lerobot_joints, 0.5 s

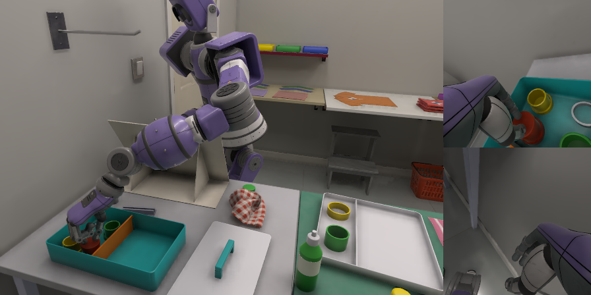R joints -24 13 -10 119 -7 -64 41, 140 -179 684, -37 15 -92, 84 -36 -40, 30, tips 15 24 124, 21 69 126, 4 69 125, -12 70 122. L joints 91 66 -98 86 55 -33 46, 547 392 883, 1 0 -100, -100 -8 -1, 2, tips 15 -35 123, 16 -59 124, 6 -43 74, -10 -40 66. Torso joints 483. Base. Camera 536 1051 1388, -44 -81 -40, -88 47 2
{"right_j1.pos": -23.6, "right_j2.pos": 12.5, "right_j3.pos": -10.2, "right_j4.pos": 118.6, "right_j5.pos": -6.9, "right_j6.pos": -64.4, "right_j7.pos": 41.4, "right_grip.pos": 31, "right_thumb_x.pos": 15.1, "right_thumb_y.pos": 24.3, "right_thumb_z.pos": 124.5, "right_index_x.pos": 21.0, "right_index_y.pos": 69.3, "right_index_z.pos": 125.5, "right_middle_x.pos": 4.0, "right_middle_y.pos": 69.3, "right_middle_z.pos": 125.2, "right_ring_x.pos": -12.4, "right_ring_y.pos": 70.3, "right_ring_z.pos": 121.7, "left_j1.pos": 90.7, "left_j2.pos": 66.2, "left_j3.pos": -97.8, "left_j4.pos": 85.8, "left_j5.pos": 55.1, "left_j6.pos": -33.5, "left_j7.pos": 45.7, "left_grip.pos": 2, "left_thumb_x.pos": 14.7, "left_thumb_y.pos": -34.6, "left_thumb_z.pos": 122.5, "left_index_x.pos": 16.0, "left_index_y.pos": -59.3, "left_index_z.pos": 123.5, "left_middle_x.pos": 6.3, "left_middle_y.pos": -43.5, "left_middle_z.pos": 74.1, "left_ring_x.pos": -9.9, "left_ring_y.pos": -40.1, "left_ring_z.pos": 66.2, "t1.pos": 483.4, "forward.pos": 0.0, "left.pos": 0.0, "turn_left.pos": 0.0}

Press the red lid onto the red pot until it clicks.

{"right_j1.pos": -23.3, "right_j2.pos": 12.5, "right_j3.pos": -10.2, "right_j4.pos": 118.8, "right_j5.pos": -7.0, "right_j6.pos": -64.8, "right_j7.pos": 41.3, "right_grip.pos": 31, "right_thumb_x.pos": 15.1, "right_thumb_y.pos": 24.1, "right_thumb_z.pos": 124.5, "right_index_x.pos": 21.0, "right_index_y.pos": 69.0, "right_index_z.pos": 125.6, "right_middle_x.pos": 4.1, "right_middle_y.pos": 68.8, "right_middle_z.pos": 125.4, "right_ring_x.pos": -12.5, "right_ring_y.pos": 70.6, "right_ring_z.pos": 121.8, "left_j1.pos": 89.7, "left_j2.pos": 65.6, "left_j3.pos": -97.9, "left_j4.pos": 84.8, "left_j5.pos": 54.9, "left_j6.pos": -32.9, "left_j7.pos": 45.8, "left_grip.pos": 19, "left_thumb_x.pos": 15.4, "left_thumb_y.pos": -24.3, "left_thumb_z.pos": 125.7, "left_index_x.pos": 13.9, "left_index_y.pos": -70.2, "left_index_z.pos": 126.8, "left_middle_x.pos": 6.2, "left_middle_y.pos": -43.4, "left_middle_z.pos": 74.4, "left_ring_x.pos": -9.9, "left_ring_y.pos": -40.2, "left_ring_z.pos": 66.6, "t1.pos": 482.5, "forward.pos": -0.1, "left.pos": -0.1, "turn_left.pos": 0.0}
